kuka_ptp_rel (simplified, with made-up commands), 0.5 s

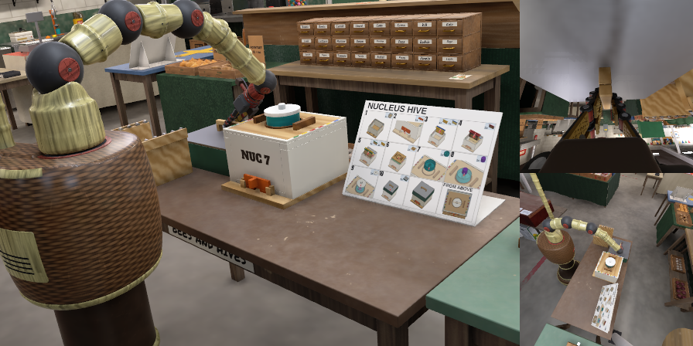R joints 7 69 16 49 64 61 56, 847 126 148, 18 77 -62, -97 23 1, 17. Torso joints 310. Base. Camera -771 -1105 676, 77 54 -35, 53 -84 -12

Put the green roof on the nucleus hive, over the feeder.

PTP_REL {A1 0.05, A2 -10.50, A3 0.24, A4 6.77, A5 -1.61, A6 1.40, A7 3.32}
GRIP(0.4)
